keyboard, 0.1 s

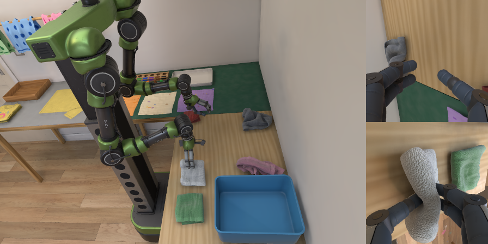R -124 977 763, -2 85 -52, -9 -52 -85, 7, tips 0 -11 143, 12 13 146, -12 12 146. L -22 951 1124, 66 72 -21, -69 69 22, 30, tips 0 24 146, 12 -23 147, -12 -24 147. Base. Camera 1062, -11 66 74, 99 17 0

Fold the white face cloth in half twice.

R> f4 w5 k1 x7
